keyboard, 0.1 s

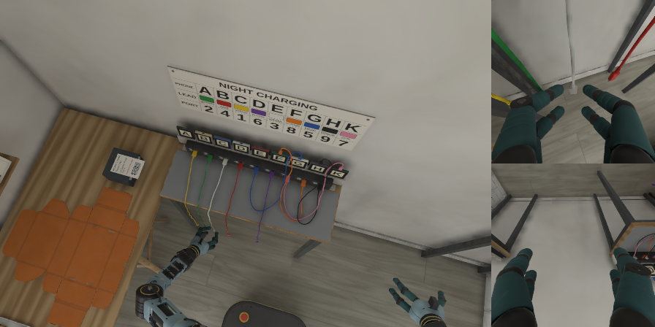R 508 1171 0, 16 82 55, -96 0 28, 112, tips 19 -66 131, 19 66 131, -19 66 131, -19 -66 131. L -168 1732 262, 45 64 62, 80 2 -60, 26, tips 19 21 131, 19 -21 131, -19 -21 131, -19 21 131. Base. Camera 2227, 0 94 33, 100 0 0

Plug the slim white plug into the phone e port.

-
